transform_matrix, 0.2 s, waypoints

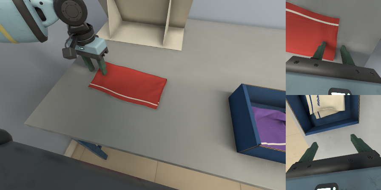R 450 -526 114, 1 0 -100, 100 1 1, 100. L 534 267 19, 0 -5 -100, 14 99 -5, 46. Base. Head 14 55. Camera 229 17 364, 56 14 -82, 24 -97 0
right matrix: -0.009 1.000 0.011 0.450 1.000 0.009 0.000 -0.526 0.000 0.011 -1.000 0.114; gripper: 0.100
left matrix: -0.990 0.138 -0.004 0.534 0.138 0.989 -0.045 0.267 -0.003 -0.045 -0.999 0.019; gripper: 0.046
base: 0.000 0.000 0.000
head: 0.246 0.961

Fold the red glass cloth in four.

left matrix: -0.990 0.138 -0.004 0.534 0.138 0.989 -0.046 0.267 -0.003 -0.046 -0.999 0.015
